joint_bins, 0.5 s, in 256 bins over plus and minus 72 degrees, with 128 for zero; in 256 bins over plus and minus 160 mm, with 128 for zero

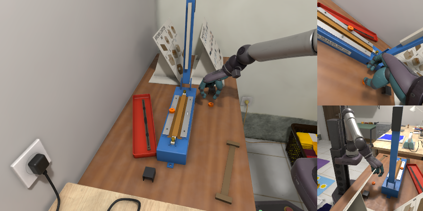R joints 72 21 13 96 33 37 -62, 385 -408 78, 2 -1 -100, 94 -35 3, 31, tips 16 24 124, 23 70 125, 6 69 126, -10 40 66, -21 39 60. Torso joints 515. Base. Camera 607 360 596, 1 -81 -59, -100 1 -4

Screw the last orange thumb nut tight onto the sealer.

135 137 133 126 130 128 115 81 128 128 128 128 128 128 128 128 128 128 128 128 128 128 128 128 128 128 128
